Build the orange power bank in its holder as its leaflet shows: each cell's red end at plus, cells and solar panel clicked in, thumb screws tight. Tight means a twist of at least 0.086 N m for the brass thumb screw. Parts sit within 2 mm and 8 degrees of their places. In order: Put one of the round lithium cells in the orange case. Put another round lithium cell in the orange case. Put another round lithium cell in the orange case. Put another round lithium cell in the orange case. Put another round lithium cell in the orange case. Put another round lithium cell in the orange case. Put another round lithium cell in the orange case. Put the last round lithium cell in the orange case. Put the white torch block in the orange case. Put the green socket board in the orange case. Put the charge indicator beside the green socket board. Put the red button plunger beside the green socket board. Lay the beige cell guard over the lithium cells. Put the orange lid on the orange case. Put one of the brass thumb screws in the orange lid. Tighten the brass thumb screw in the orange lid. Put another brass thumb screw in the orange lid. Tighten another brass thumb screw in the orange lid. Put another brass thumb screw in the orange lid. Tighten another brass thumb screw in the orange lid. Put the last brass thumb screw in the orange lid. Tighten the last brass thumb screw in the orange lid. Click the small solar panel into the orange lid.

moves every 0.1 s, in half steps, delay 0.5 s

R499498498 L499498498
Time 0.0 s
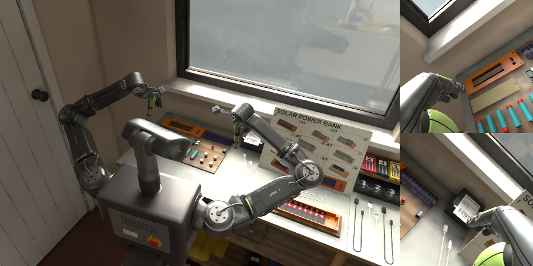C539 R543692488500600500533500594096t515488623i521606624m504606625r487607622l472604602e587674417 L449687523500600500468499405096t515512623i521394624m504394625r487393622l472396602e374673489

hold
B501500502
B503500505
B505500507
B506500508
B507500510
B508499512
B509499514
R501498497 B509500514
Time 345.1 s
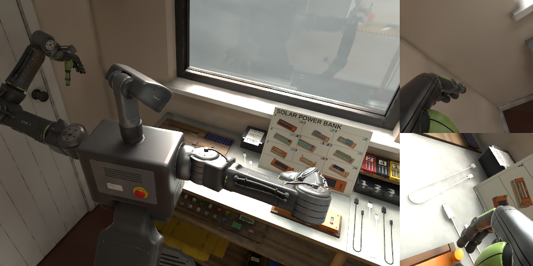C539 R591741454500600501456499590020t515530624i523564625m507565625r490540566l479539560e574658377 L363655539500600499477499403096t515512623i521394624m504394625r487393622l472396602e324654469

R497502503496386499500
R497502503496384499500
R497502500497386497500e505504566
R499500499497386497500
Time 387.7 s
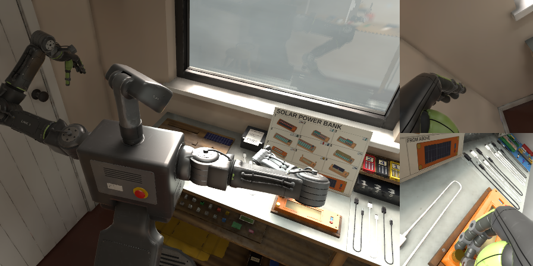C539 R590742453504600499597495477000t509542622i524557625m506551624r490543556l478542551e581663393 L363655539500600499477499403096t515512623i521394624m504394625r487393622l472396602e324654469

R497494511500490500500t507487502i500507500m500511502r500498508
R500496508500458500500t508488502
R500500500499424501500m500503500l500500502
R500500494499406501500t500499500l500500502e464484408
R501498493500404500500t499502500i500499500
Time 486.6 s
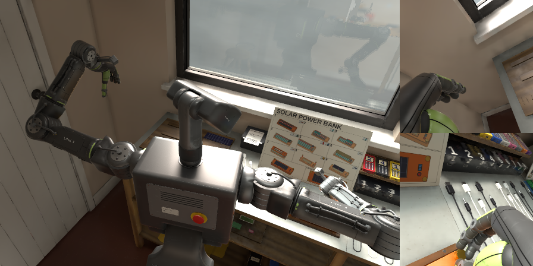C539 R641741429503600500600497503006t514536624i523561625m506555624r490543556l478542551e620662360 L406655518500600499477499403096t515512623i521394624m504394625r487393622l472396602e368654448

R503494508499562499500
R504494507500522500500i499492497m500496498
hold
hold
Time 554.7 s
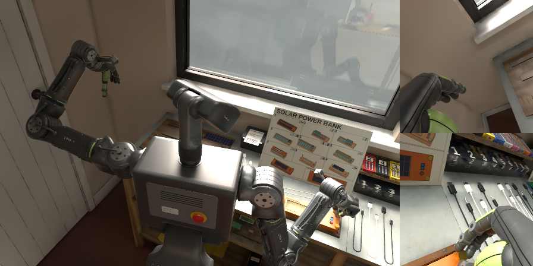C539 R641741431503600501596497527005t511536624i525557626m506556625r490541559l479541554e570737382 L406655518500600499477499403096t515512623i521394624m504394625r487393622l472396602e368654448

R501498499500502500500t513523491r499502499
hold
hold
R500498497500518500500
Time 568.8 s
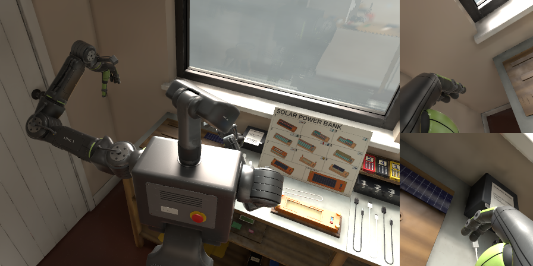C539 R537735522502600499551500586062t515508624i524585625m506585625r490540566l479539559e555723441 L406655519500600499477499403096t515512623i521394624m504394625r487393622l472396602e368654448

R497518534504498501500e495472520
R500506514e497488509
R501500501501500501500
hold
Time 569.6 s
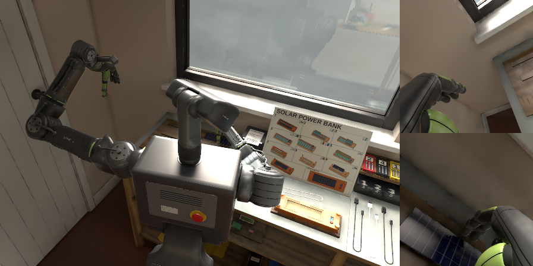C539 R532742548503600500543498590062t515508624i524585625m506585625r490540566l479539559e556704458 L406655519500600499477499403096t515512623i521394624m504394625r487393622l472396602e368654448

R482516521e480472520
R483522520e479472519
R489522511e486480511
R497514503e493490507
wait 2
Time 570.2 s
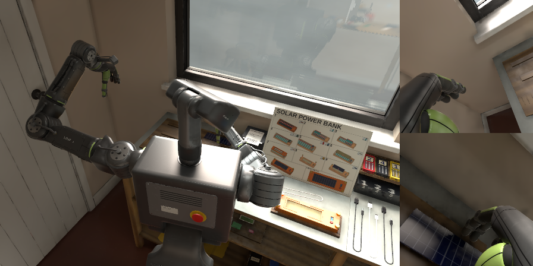C539 R531744550503600501543498590062t515508624i524585625m506585625r490540566l479539559e554701460 L406655519500600499477499403096t515512623i521394624m504394625r487393622l472396602e368655448

hold
hold
R500500497
Rt500505500i500495500m500495500
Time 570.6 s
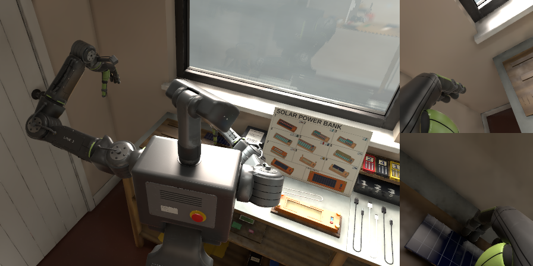C539 R529747553503600501543498590062t514508624i524585625m506585625r490540566l479539559e553699461 L406655519500600499477499403096t515512623i521394624m504394625r487393622l472396602e368654448

hold
Ri500495500m500495500
Rt501505500i500495500m500495500
Ri500495500m500495500
Rt501505500i500495500m500495500
Rt501500500i500499500m500499500
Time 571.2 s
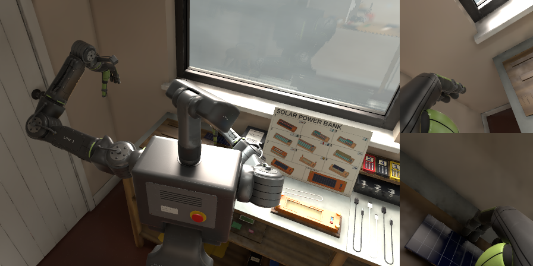C539 R529747553503600501543498590059t514509624i524583625m506583625r490540566l479539559e553699461 L406655519500600499477499403096t515512623i521394624m504394625r487393622l472396602e368654448

Rt501505500i500499500m500499499
Rt501509500i499498500m500497499r500500497l500500498
Rl501500497
Ri500497500r500500497
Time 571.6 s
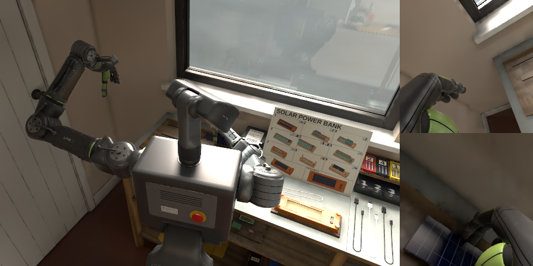C539 R528747553502600500543499590052t514510624i524577625m506577626r490540566l479539559e552699461 L406655519500600499477499403096t515512623i521394624m504394625r487393622l472396602e368654448

Rt501509499i500496499m500496499r500500497l501501497
hold
Rr500500497l500500498
Rr500501497l500500498
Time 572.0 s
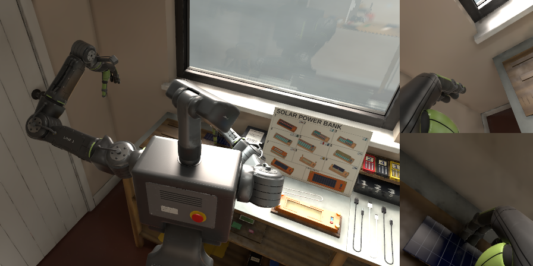C539 R528747553502600500543499590051t515511625i523577626m506577625r490540564l479539558e552699461 L406655519500600499477499403096t515512623i521394624m504394625r487393622l472396602e368654448

R503488497
R503468491e518488504
R505448474t500509500r500501499l500501499e541490501
R511438446e559504488
R512448414499498501500
R512468385
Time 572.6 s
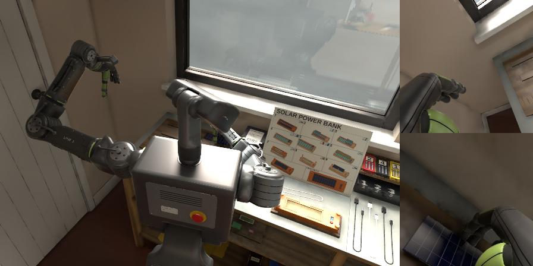C539 R529747553502600500543499590050t515511624i524576625m506576625r490540559l479539554e553699461 L406655519500600499477499403096t515512623i521394624m504394625r487393622l472396602e368654448

R514488371499498501500
R519494364497498503500
R528496365497498503500e569532433
R544496372e574522430
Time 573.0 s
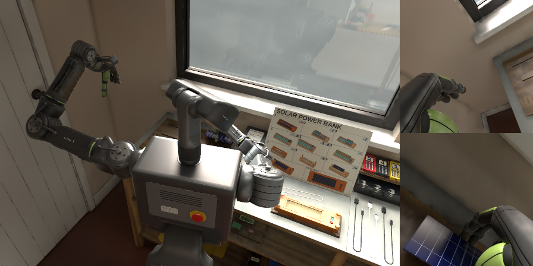C539 R530737545503600501543498590050t515511625i524576625m506576625r490541558l478540553e565700459 L406655519500600499477499403096t515512623i521394624m504394625r487393622l472396602e368654448

R563496382e578514420
R582498393e585502410
R600498407499498501500
R610502420
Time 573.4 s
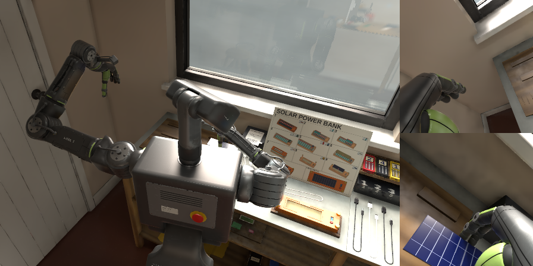C539 R533734517501600501542499591050t515511625i524576625m506577625r490542558l478541553e581710445 L406655519500600499477499403096t515512623i521394624m504394625r487393622l472396602e368654448

R617500424
R617500430e585428373
R617500430e577400368
R615500431e562374371
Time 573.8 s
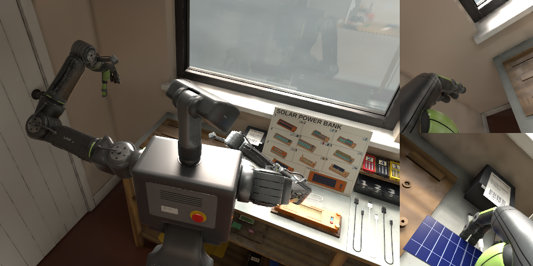C539 R548734493500600501541499591050t515511625i524576625m506577625r490542558l478541553e600710425 L406655519500600499477499403096t515512623i521394624m504394625r487393622l472396602e368654448

R611500430e543348382
R605502427
R593502420499502499500
R571504416500504497500
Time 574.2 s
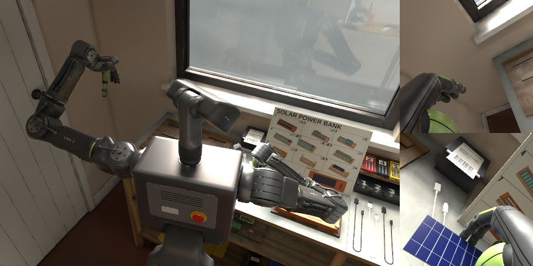C539 R573735478500600500540500592050t515511625i524576625m506577625r490542558l478541553e619695397 L406655519500600499477499403096t515512623i521394624m504394625r487393622l472396602e368655448

R549506413e473374465
R533508415500502500500
R526512425499502499500
R521520442499502499500
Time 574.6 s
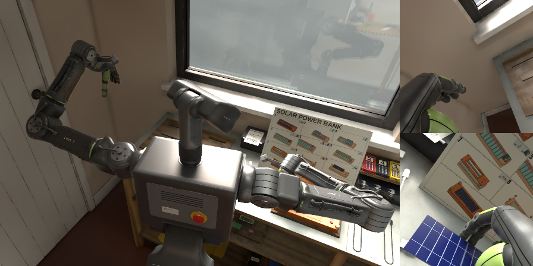C539 R597735462500600500541500591050t515511625i524576625m506577625r490542558l478541553e625659376 L407655518500600499477499403096t515512623i521394624m504394625r487393622l472396602e368654448

R512520465
R506510486
hold
hold
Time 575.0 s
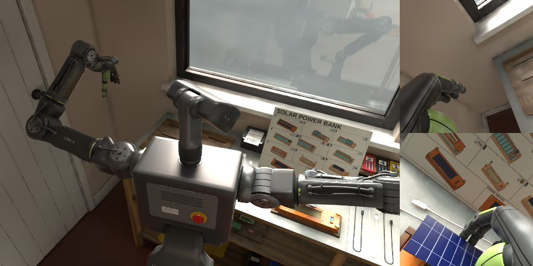C539 R607737444501600500542499591050t515511625i524576625m506577625r490542558l478541553e620638369 L406655518500600499477499403096t515512623i521394624m504394625r487393622l472396602e368654448

hold
hold
R501508501
R504518504501500499500
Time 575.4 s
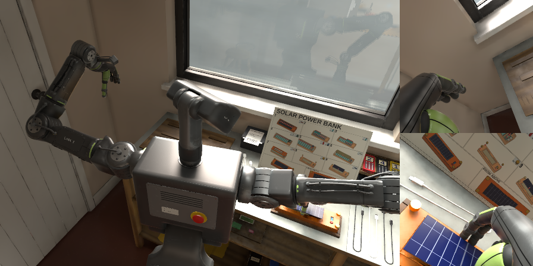C539 R610740438502600500543499590050t515511625i524576625m506577625r490542558l478541553e619637367 L406655518500600499477499403096t515512623i521394624m504394625r487393622l472396602e368654448

R503514503
hold
hold
Rt501507500i500497500m500497500
Rt500502500i500499500m500499500
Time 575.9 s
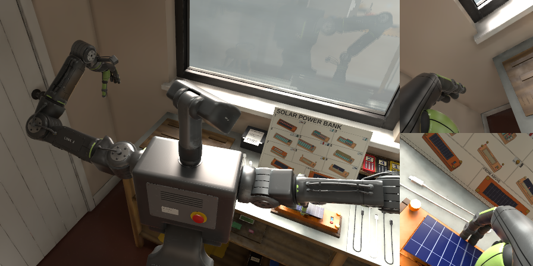C539 R610741438502600500543499590050t515511625i524576625m506577625r490542558l478541553e620639367 L406655518500600499477499403096t515512623i521394624m504394625r487393622l472396602e368654448

Rt500499500i500501500m500501500
Rt500496500i500503500m500503500
hold
Rt500497500
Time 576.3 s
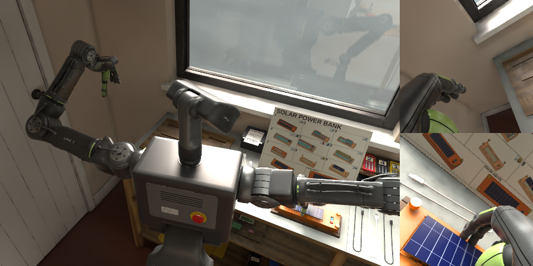C539 R610742438502600500543499590050t514511625i524576625m506576625r490542558l478541553e620639367 L406655518500600499477499403096t515512623i521394624m504394625r487393622l472396602e368654448

Rt500497500
Rt500496500
R500500500
R500486500t500495500
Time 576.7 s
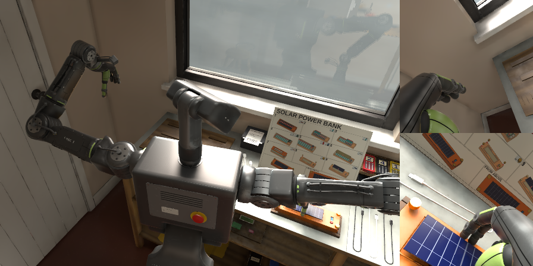C539 R610742438502600500543499590054t515510625i524579625m506579625r490542558l478541553e620639368 L406655518500600499477499403096t515512623i521394624m504394625r487393622l472396602e368654448

R500474500
R500478500t500503500i500503500m500503500r500500502l500499502
R500490500r500500504l500499504
Rt500505500r500499503l500499503
Rr500500502
Rr500500502l501500502
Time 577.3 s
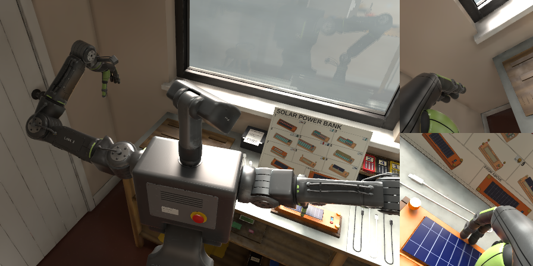C539 R610740438502600501543499590058t515506625i524579625m506580625r490542558l478541553e619637367 L406655518500600499477499403096t515512623i521394624m504394625r487393622l472396602e368654448

Rr500500502l500501503
R500498500r500500502l501500502
Rr500500502l500500502
Rr500500502
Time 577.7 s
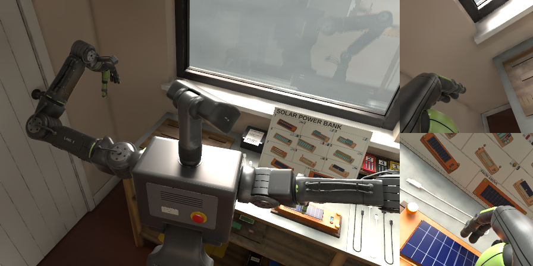C539 R610738438502600501543498590057t515510625i524582625m506582625r490541561l478539556e618636367 L406655518500600499477499403096t515512623i521394624m504394625r487393622l472396602e368654448

hold
Rr500499501
Rr500499501
R501498499t500512500i500488500m500488500
hold
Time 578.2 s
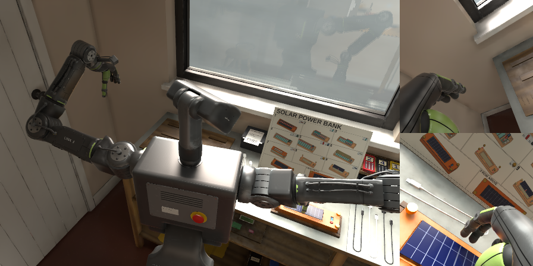C539 R610738438502600501543498590057t515511625i524582625m506582625r490541565l478539559e618636367 L406655518500600499477499403096t515512623i521394624m504394625r487393622l472396602e368654448

R500498497501500499500t500511500i500489500m500489500
R500498497t501505499i499497500m500497499
Rt502519495i499491498m500491497r500501498l501500498
Rt500504499i500497499m500497499r499500500l501500500
Rt501515496i499491498m499492498r500500498l501500498
Rt499491502i500504501m500504502r500500501l500500501
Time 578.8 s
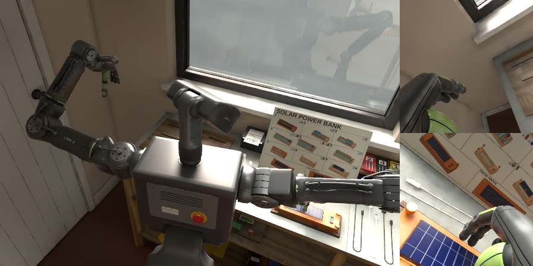C539 R610738438503600501543498590036t515520625i524572625m506572625r490540566l478539559e618636366 L406655518500600499477499403096t515512623i521394624m504394625r487393622l472396602e368654448

hold
R500504500
R500516500
R500518500
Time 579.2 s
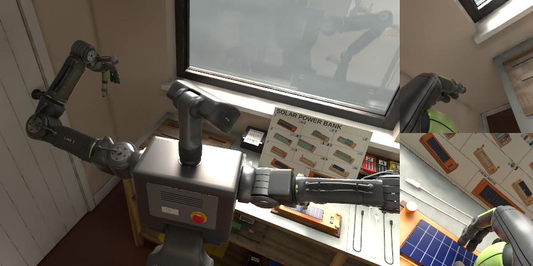C539 R610738438503600501543497590018t516532622i523565624m506565624r490540565l479539559e618636366 L406655518500600499477499403096t515512623i521394624m504394625r487393622l472396602e368654448

R501512499
hold
R500502497500502500500
R499498499
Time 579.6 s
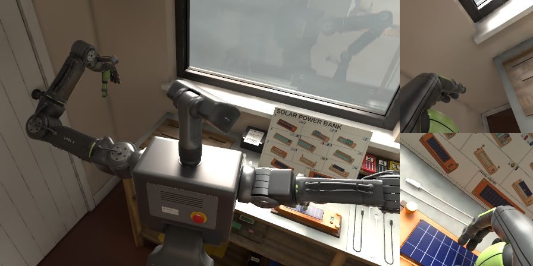C539 R610739438503600501543497590029t515525624i523569625m506569625r490540566l479539559e619637366 L406655518500600499477499403096t515512623i521394624m504394625r487393622l472396602e368654448

R499492499
R500482500
R500470500
R500470500
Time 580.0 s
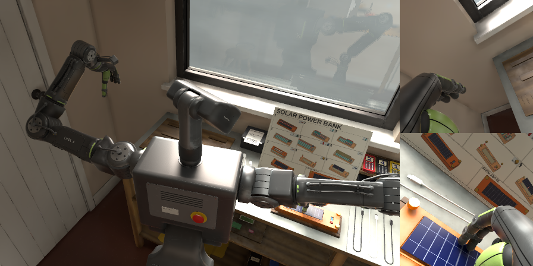C539 R610741438503600501543497590029t515525624i523569625m506569625r490540566l479539559e619638366 L406655518500600499477499403096t515512623i521394624m504394625r487393622l472396602e368654448

hold
R500496500
hold
hold
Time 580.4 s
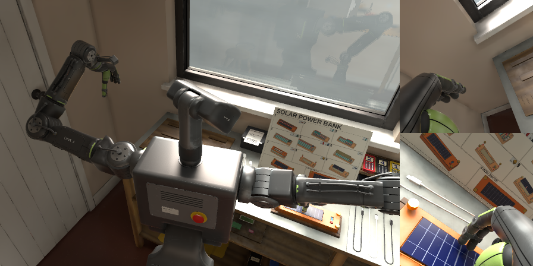C539 R610738437503600502544497590030t515524624i523569625m506569625r490540566l479539559e618635366 L406655518500600499477499403096t515512623i521394624m504394625r487393622l472396602e368654448

R500510500
R500520500
R500524500
R500522500
R500520500
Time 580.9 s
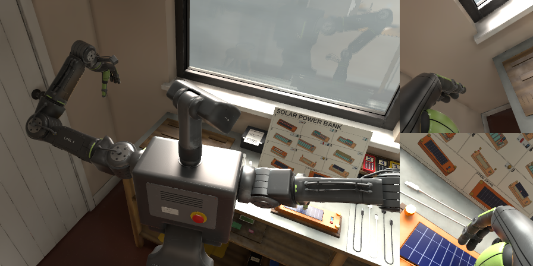C539 R610735437503600501544497590030t515524624i523569625m506569625r490540566l479539559e617633365 L406655518500600499477499403096t515512623i521394624m504394625r487393622l472396602e368654448

R501518501
R501518499
R501524499
Rt501506500i500498500m500497499r500500499l500500499
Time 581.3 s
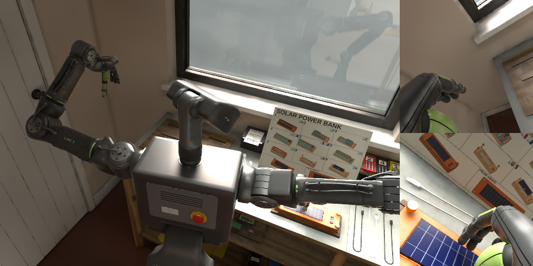C539 R610739437503600501544497590030t515524624i523569625m506569625r490540566l479539559e619638366 L406655518500600499477499403096t515512623i521394624m504394625r487393622l472396602e368654448

R503520500t502513498i500494499m500493498r500500497l500500497
R506508500t503521495i499490498m499489497
R506492503t503519495i499492498m499493497r500500497l501501497
R504478504503500500500t500492502i501506501m500507502r500500502l500500502
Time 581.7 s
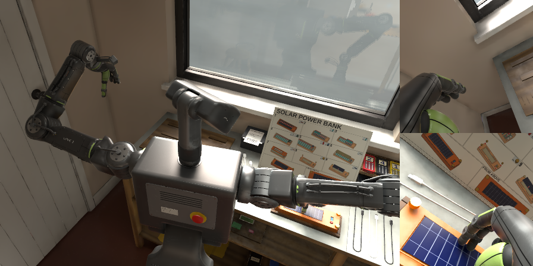C539 R610741437503600502544497590030t514524623i523569625m506569625r490540566l479539559e620640367 L406655518500600499477499403096t515512623i521394624m504394625r487393622l472396602e368654448

R499468501i501509502r500500502l500500502
R497478500
Rt500494501r500500502l500500501
hold
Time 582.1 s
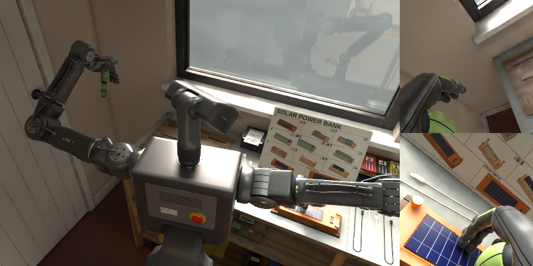C539 R610741437503600500544498590008t516538621i523561624m506561623r490540563l478540557e619639366 L406655518500600499477499403096t515512623i521394624m504394625r487393622l472396602e368655448

hold
R504474499t500495500i500506500m500505500l501499501
R510446496t500483500i500518500m500517500
R530430484t500472500i500528500m500528500
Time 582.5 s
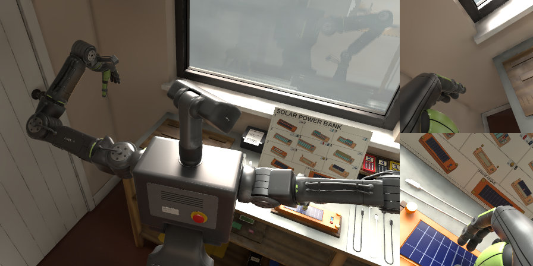C539 R610737437502600502544498590029t515525624i524569625m506569625r490540565l478540558e618635365 L406655518500600499477499403096t515512623i521394624m504394625r487393622l472396602e368654448

R551426471t500469499i500527500m500531500
R575430458
R589442453i500509498
R596446448t500497499
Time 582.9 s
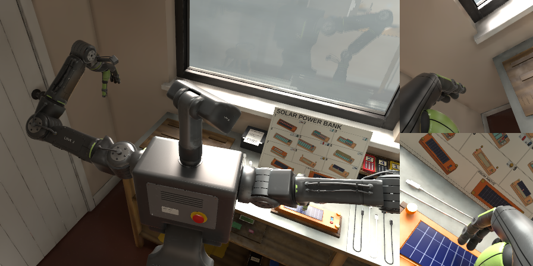C539 R611733437502600502544497590035t515522624i524572625m506572625r490540566l479539559e615629364 L407655518500600499477499403096t515512623i521394624m504394625r487393622l472396602e368654448

R596448448i500503499
R591450450
R583454453e489488503
R566462464
